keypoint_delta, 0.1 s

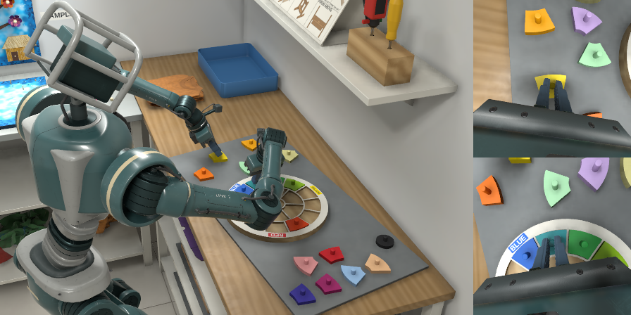R 80 1130 1597, -18 92 35, 88 0 47, 11. L -50 1142 1774, 49 86 10, 21 0 -98, 11. Base. Camera 1179, 1 55 84, 100 -1 0

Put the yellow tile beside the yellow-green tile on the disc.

R500500500485500492516500508 L500490500498500510502500490 B500500500
